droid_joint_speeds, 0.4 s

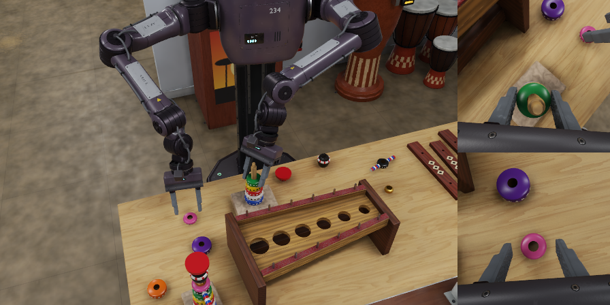R joints 95 56 -117 94 -46 -13 -57, 591 -305 49, 43 2 -90, 4 -100 0, 60. L joints 101 5 -111 81 -51 0 -55, 568 -101 126, 31 -29 -91, -68 -73 0, 46. Torso joints 714. Base. Camera 1420 -218 1085, -71 4 -70, 10 99 -5

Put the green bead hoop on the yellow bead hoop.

[0.00, 0.00, 0.00, 0.00, 0.00, 0.00, 0.00, 0.46, 0.00, 0.00, 0.00, 0.00, 0.00, 0.00, 0.00, 0.43, 0.000, 0.000, 0.000, 0.000]
